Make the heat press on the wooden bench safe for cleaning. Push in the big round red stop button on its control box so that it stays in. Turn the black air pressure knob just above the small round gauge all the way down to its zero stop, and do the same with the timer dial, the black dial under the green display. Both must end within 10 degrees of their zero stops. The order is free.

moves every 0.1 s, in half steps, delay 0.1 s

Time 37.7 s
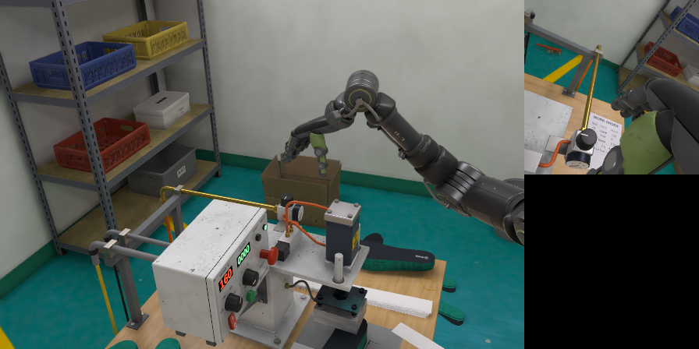C528 R516625497485598485427500569083t516498613i524597611m506602614r489602610l471595592e599634475

hold
hold
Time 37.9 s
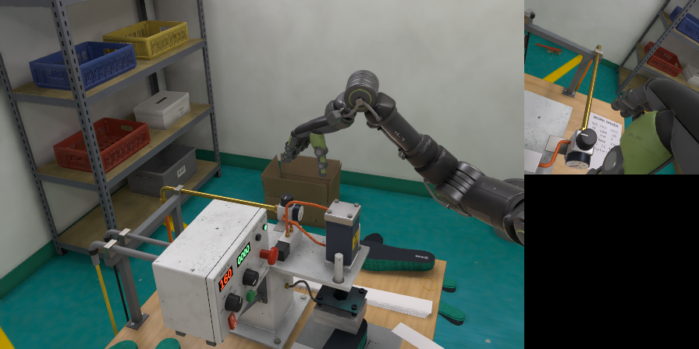C528 R516625497485598485427500569083t516498613i524597611m506602614r489602610l471595592e599634475

hold
hold
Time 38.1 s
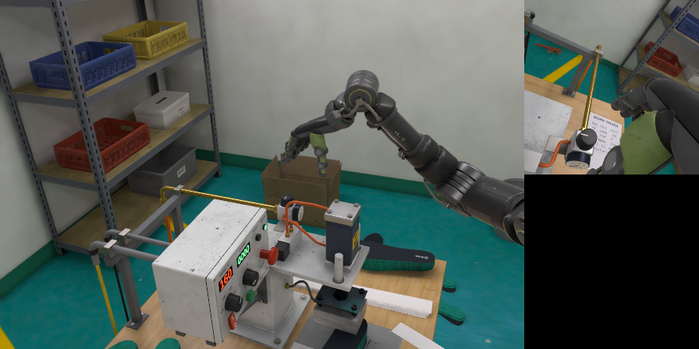C528 R516625497485598485427500569083t516498613i524597611m506602614r489602610l471595592e599634475

hold
hold
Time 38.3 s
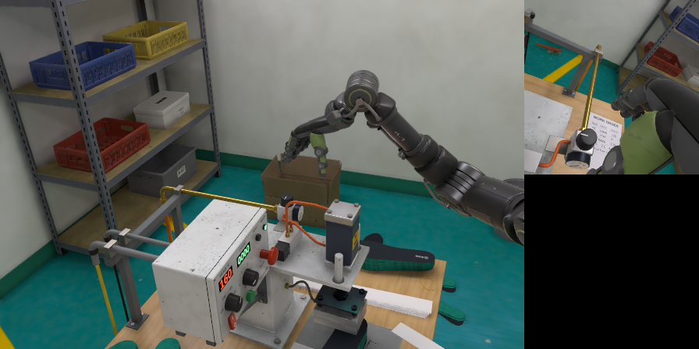C528 R516625497485598485427500569083t516498613i524597611m506602614r489602610l471595592e599634475

hold
hold
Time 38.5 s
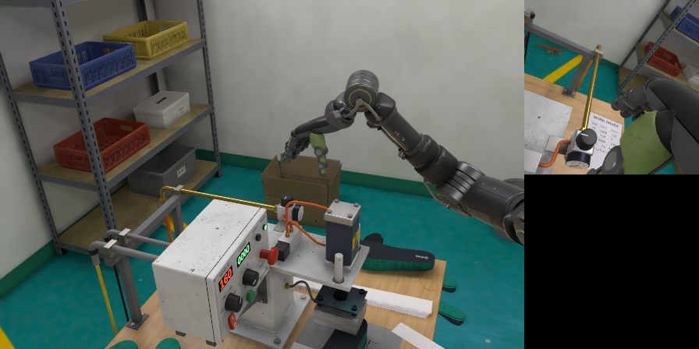C528 R516625497485598485427500569083t516498613i524597611m506602614r489602610l471595592e599634475

done
